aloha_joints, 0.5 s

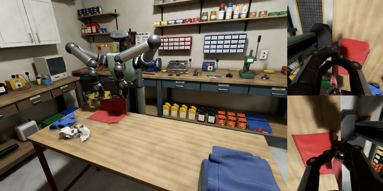R joints 121 18 -120 119 -58 26 7, 397 -64 962, -15 0 -99, -99 -3 15, 0, tips 0 -5 142, 23 2 144, 0 12 147, -23 4 144. L joints 133 38 -127 129 -64 29 -5, 386 189 1006, -15 0 -99, 99 0 -15, 0, tips 0 1 142, 23 2 144, 0 -14 149, -23 1 144. Torso joints 717. Base. Camera 1333 844 1463, -83 -42 -37, -43 90 -5
[2.324, 0.664, -2.212, 2.255, -1.121, 0.506, -0.084, 0.00, 0.000, 0.001, 0.142, 0.023, 0.002, 0.144, 0.000, -0.014, 0.149, -0.023, 0.001, 0.144, 2.120, 0.315, -2.092, 2.079, -1.010, 0.450, 0.118, 0.00, 0.000, -0.005, 0.142, 0.023, 0.002, 0.144, 0.000, 0.012, 0.147, -0.023, 0.004, 0.144, 0.717, 0.000, 0.000, 0.000]

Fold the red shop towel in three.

[2.181, 0.630, -2.215, 2.153, -1.141, 0.536, -0.154, 0.00, 0.000, -0.007, 0.138, 0.023, 0.002, 0.144, 0.000, 0.002, 0.143, -0.023, 0.001, 0.144, 2.038, 0.287, -2.130, 1.991, -0.996, 0.525, 0.056, 0.00, 0.000, 0.002, 0.138, 0.023, 0.002, 0.143, 0.000, 0.001, 0.143, -0.023, 0.004, 0.144, 0.716, 0.000, 0.000, 0.000]
